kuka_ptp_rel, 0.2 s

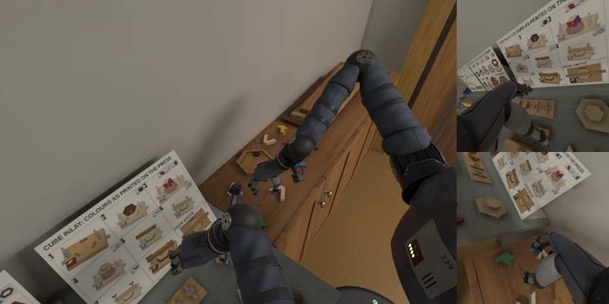R joints -27 122 14 133 59 -42 78, 455 -289 958, -1 -1 -100, 100 3 -1, 41, tips 15 19 124, 24 75 125, 6 75 125, -10 41 66, -21 39 59. L joints 105 18 -95 88 69 -78 73, 610 7 1055, 0 0 -100, -100 0 0, 96, tips 15 12 123, 21 -106 124, 4 -106 125, -13 -107 122, -28 -104 102. Torso joints 659. Camera 472 272 1651, 13 -74 -66, -99 -10 -8

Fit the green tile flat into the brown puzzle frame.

R: PTP_REL {A1 -11.36, A2 2.54, A3 6.19, A4 -1.54, A5 -8.16, A6 -0.95, A7 8.56}
R: GRIP(41.0)
L: PTP_REL {A1 0.04, A2 -0.01, A3 0.01, A4 0.09, A5 0.00, A6 -0.06, A7 0.08}
